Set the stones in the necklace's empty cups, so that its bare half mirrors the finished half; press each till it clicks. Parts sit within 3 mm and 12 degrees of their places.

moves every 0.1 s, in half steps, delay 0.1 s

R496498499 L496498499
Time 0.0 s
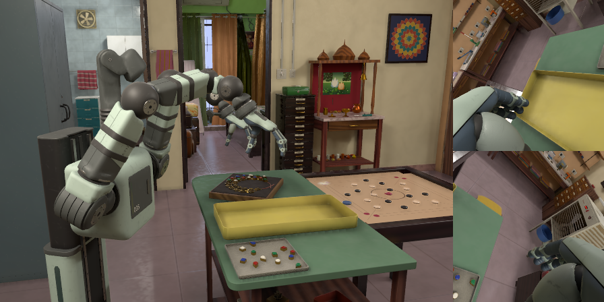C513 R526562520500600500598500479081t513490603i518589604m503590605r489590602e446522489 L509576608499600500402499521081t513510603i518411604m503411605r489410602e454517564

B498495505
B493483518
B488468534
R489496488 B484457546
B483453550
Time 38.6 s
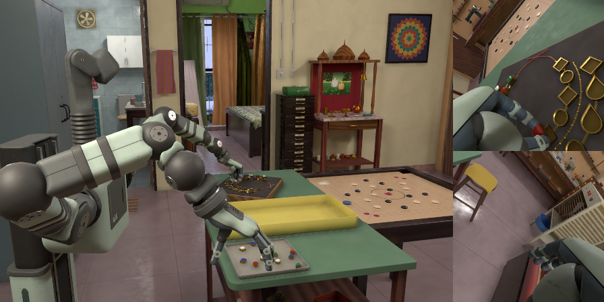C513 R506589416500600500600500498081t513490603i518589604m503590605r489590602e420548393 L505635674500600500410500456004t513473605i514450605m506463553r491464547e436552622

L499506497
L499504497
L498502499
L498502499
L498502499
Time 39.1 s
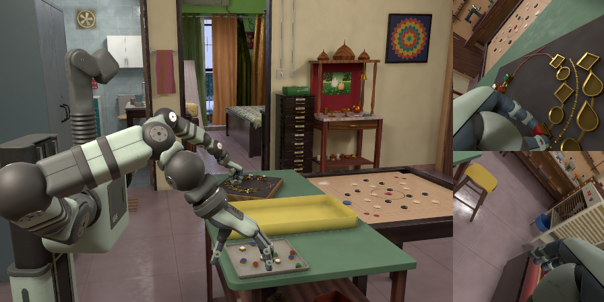C513 R506589416500600500600500498081t513490603i518589604m503590605r489590602e420548393 L506636674500600500410500456004t513473605i514450605m506463553r491464547e437553623

L499502497
hold
L498502499
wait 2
Lt501495499i500504499
Lt500499500i500500501
Lt500501500i500499500
hold
L498500499t500501500i500499499
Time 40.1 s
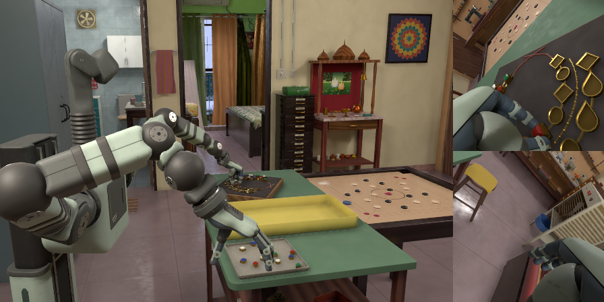C513 R506589416500600500600500498081t513490603i518589604m503590605r489590602e421548393 L506637674500600500410500456007t513475605i514448606m506463553r491464547e437554623

Lt500501500
Lt500505500i500494500
Lt500505499i499495500m500501504r500501504
Lt500505499m500501506
Lt500503500m500501506r500501505
L496494499m499500505r500501504
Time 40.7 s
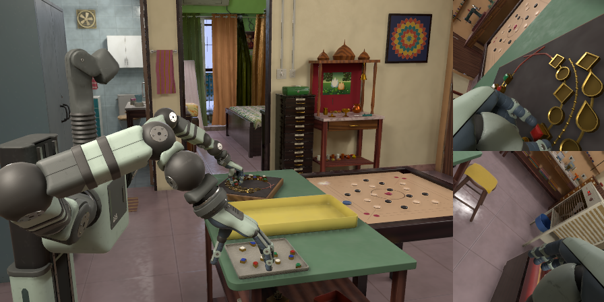C513 R506589416500600500600500498081t513490603i518589604m503590605r489590602e420548393 L506637674500600500410500456013t513479604i513443605m506464557r491465551e437554623

L496488499m499500502r500501504
L498482499t499502500m500500502
L502480501498500499500t499500500m500500502
L510482503495500496500t500499500
L516488507489500494500
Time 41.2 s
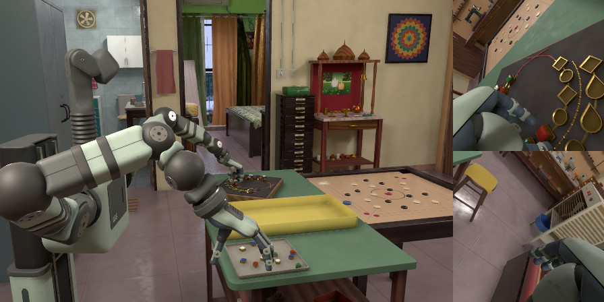C513 R506589416500600500600500498081t513490603i518589604m503590605r489590602e420548393 L506634675500600499410500456014t512480604i513443605m505464561r491466555e437553623

L515496511491500495500t500499500
L511502510
L507504504498500499500
L502504501
L499508497
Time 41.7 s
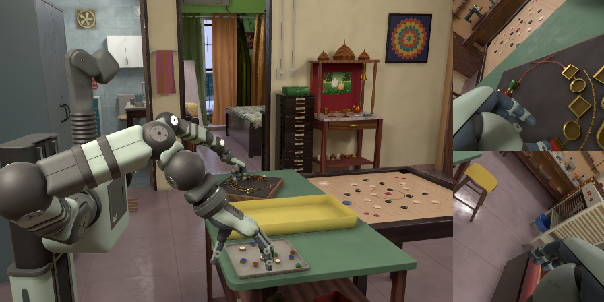C513 R506589416500600500600500498081t513490603i518589604m503590605r489590602e420548393 L510634677503600493410500456013t512479604i513443605m505464562r491466555e438558624

L499514497
L496520499
L496524501
L497526501t502500501
hold
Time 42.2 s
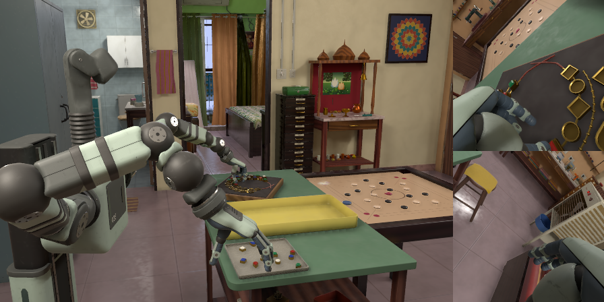C513 R506589415500600500600500498081t513490603i518589604m503590605r489590602e421548393 L510634676503600494410500456013t511479604i513443605m505464562r491466555e439559624

L496526501t502499501
hold
Lt503499501
L497512497
L497488489500500500500
L503470472501502498500t504500500
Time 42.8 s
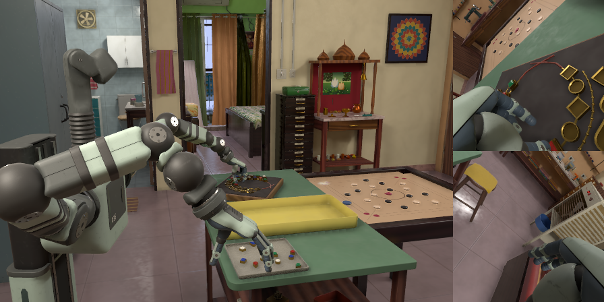C513 R506589416500600500600500498081t513490603i518589604m503590605r489590602e421548393 L510634675502600493410499456012t513478605i513443605m505464562r491466555e439557624

L506462449501504498500t501500500
L507468420503506499500t499500499e489446475
L513480395503506499500
L517488384502508501500
L518494380499508502500t499501500
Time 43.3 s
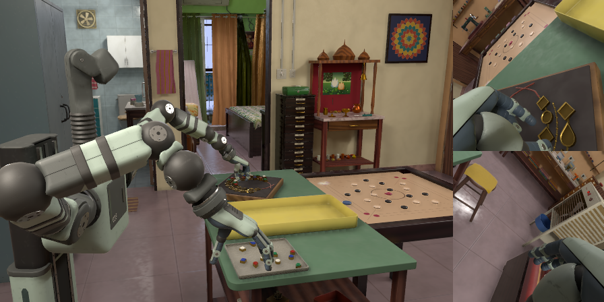C513 R506589415500600500600500498081t513490603i518589604m503590605r489590602e420548393 L513627657503600494408500460012t513478604i513443605m505464562r491466555e436546618

L518498380500508500500
L518498382500508500500
L518496380500508500500
L518498380500508500500
L518500380502508501500
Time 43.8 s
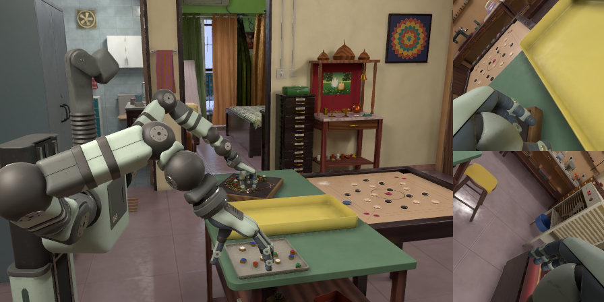C513 R506589415500600500600500498081t513490603i518589604m503590605r489590602e420548393 L519627621502600495405500468013t513479604i513443605m505464562r491466555e441533604

L518500382502508501500
L516498381499508502500e529486450
L516498381499508502500
L516498381500508500500
L518498380500508500500
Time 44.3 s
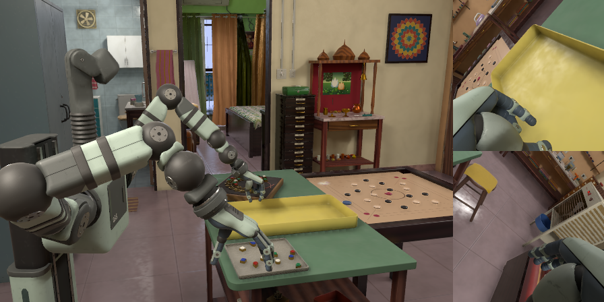C513 R506589415500600500600500498081t513490603i518589604m503590605r489590602e420548393 L523627593500600497403499475013t513479604i513443605m505464562r491466555e446529592

L518498382500508500500
L516498381500508500500
L516500381502508501500
L518498382502508501500
L518498382500508500500
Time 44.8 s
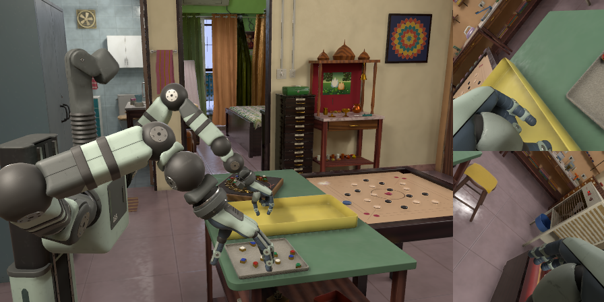C513 R506589415500600500600500498081t513490603i518589604m503590605r489590602e420548393 L529627557500600498402500482013t513479604i513443605m505464562r491466555e455528568

L517498384500508500500
L517502384500508500500
L515506383500508500500
L514512393501508498500
L513520409503508499500
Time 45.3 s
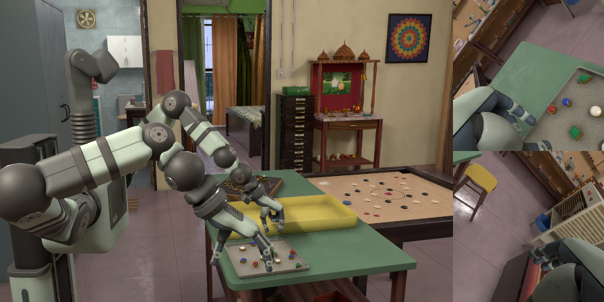C513 R506589415500600500600500498081t513490603i518589604m503590605r489590602e420548393 L533628529500600499401500489013t513479604i513443605m505464562r491466555e459532552

L509528434502508501500
L505530458500508500500
L502528480
L500518494
L497508501
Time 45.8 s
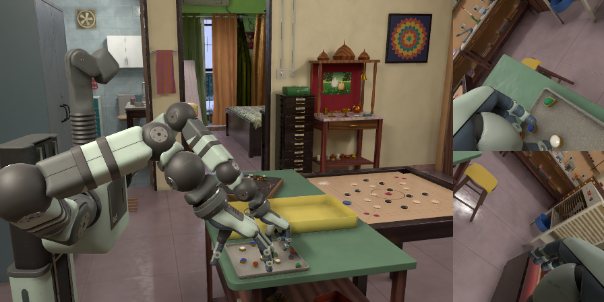C513 R506589415500600500600500498081t513490603i518589604m503590605r489590602e420548393 L535636515500600500400500495013t513479604i513443605m505464562r491466555e464540541

hold
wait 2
L499500502
hold
L499506504
L498514506500502500500
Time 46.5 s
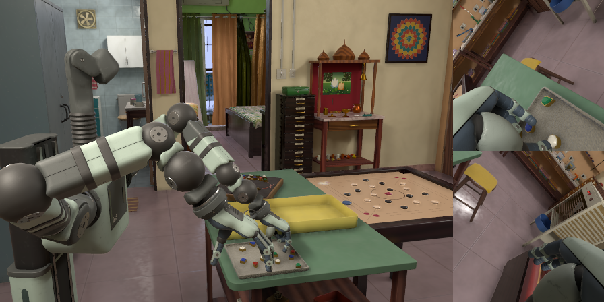C513 R506589415500600500600500498081t513490603i518589604m503590605r489590602e420548393 L535636515500600500400500495013t513479604i513443605m505464562r491466555e464541541

L498524506
L498528506e518520508
L499524504e519522513
L499520504e516520509
L497514501e511514504
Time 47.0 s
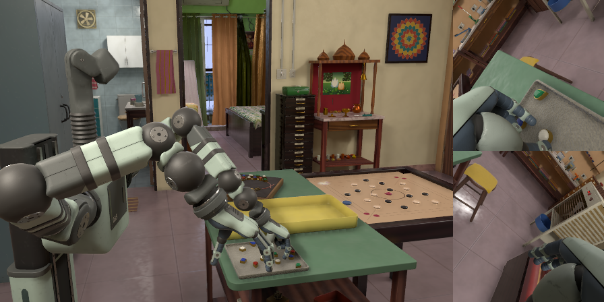C513 R506589415500600500600500498081t513490603i518589604m503590605r489590602e420548393 L535643516500600500400500496013t513479604i513443605m505464562r491466555e468545543

L497508501
L497506501
hold
hold
hold
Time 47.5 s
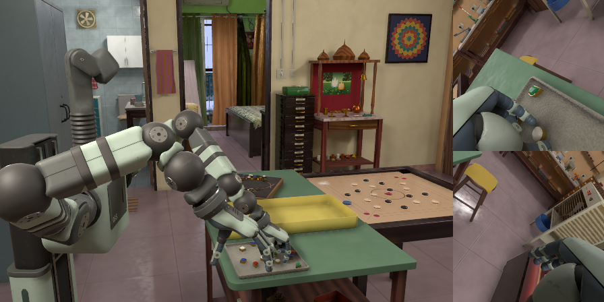C513 R506589415500600500600500498081t513490603i518589604m503590605r489590602e420548393 L535645516500600500400500496013t513479604i513443605m505464562r491466555e469546543

hold
hold
L498500506
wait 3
L497498501t500497500i500503500
Lt500495500i500505500
hold
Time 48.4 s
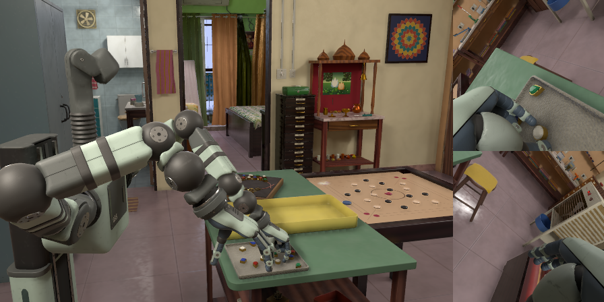C513 R506589415500600500600500498081t513490603i518589604m503590605r489590602e420548393 L535645516500600500400500496010t513477604i513445605m505464562r491466555e469546543

Lt500496500i500505500
Lt500496500i501505500
Lt500499500i500502500
Lt500496499i500505499
Lt501492497i501509497m500500498r500500498
L497496501m500500497
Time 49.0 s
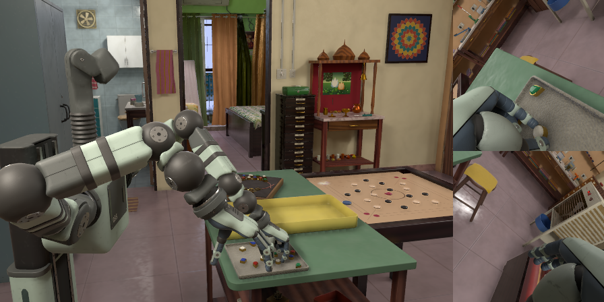C513 R506589415500600500600500498081t513490603i518589604m503590605r489590602e420548393 L535645516500600500400500496005t513474605i513448606m505464562r491466555e469546543

L497488503t501490497i502510497r500500497
L498474506m500500497
L496458511m500500497r500500498
L493444529r500500498
L489434553
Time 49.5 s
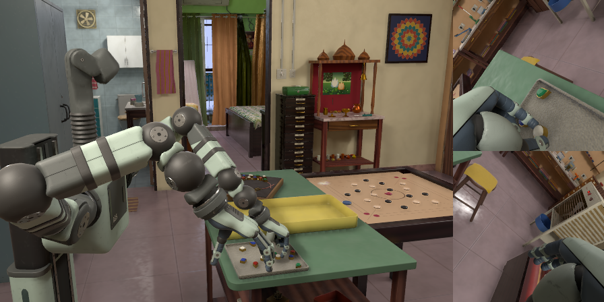C513 R506589415500600500600500498081t513490603i518589604m503590605r489590602e420548393 L535638518500600500400500496004t513473604i514449606m505464558r491466552e465540546

L486440582m500500497r500500498
L481458603
L479476617r500499498
L479488622m500499498r500499498
L479496622
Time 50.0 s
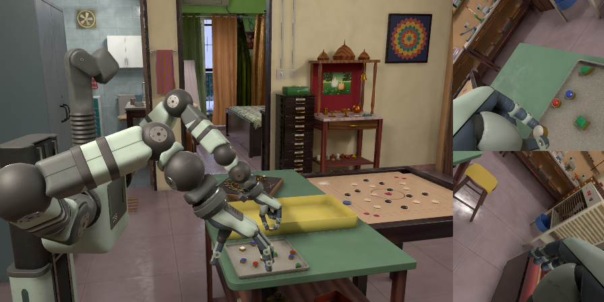C513 R506589415500600500600500498081t513490603i518589604m503590605r489590602e420548393 L531627543500600500400500496004t513473604i514449606m505464554r491466549e458530566

L477498621
L477500623501498498500t501491498r500499499
L479500623
L479500623
L477500621
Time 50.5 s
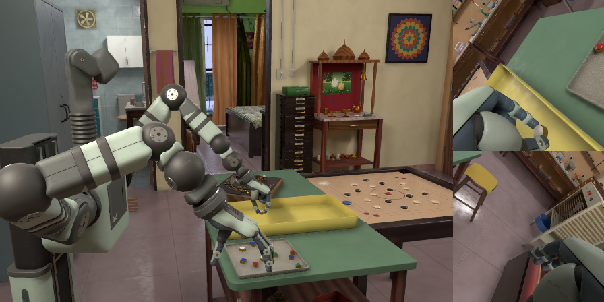C513 R506589415500600500600500498081t513490603i518589604m503590605r489590602e420548393 L526627572500600500400500495005t513473604i514449606m505462553r491465547e451529584

L477498621502500501500
L479498622
L479498622e464524566
L477500621e465526562
L477500623
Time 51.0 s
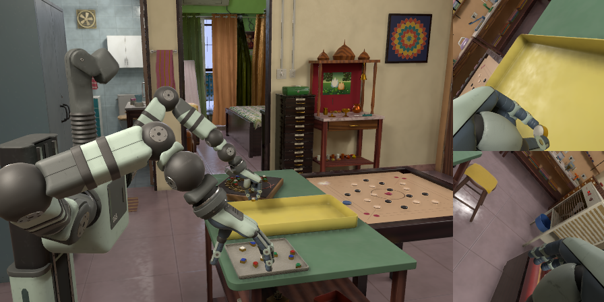C513 R506589415500600500600500498081t513490603i518589604m503590605r489590602e420548393 L520627607500600500400500495005t513473605i514449606m505462553r491464547e439534606

L477498621
L478500619
L478498619503500499500
L476500620
L476500620
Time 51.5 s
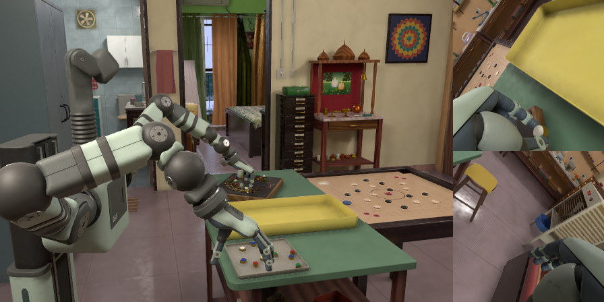C513 R506589415500600500600500498081t513490603i518589604m503590605r489590602e420548393 L515627640500600500400500495005t513473605i514449606m505462553r491464547e434542617

L479504611
L482506595
L484508575
L488508555
L493508535502500501500
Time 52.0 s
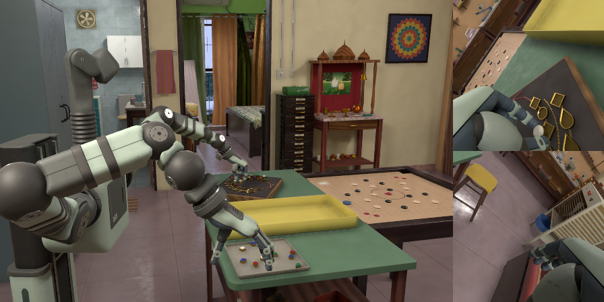C513 R506589416500600500600500498081t513490603i518589604m503590605r489590602e420548393 L510629664500600499400500495005t513473605i514449606m505462553r491464547e434552624

L496508518
L496504505
hold
L499498497
hold
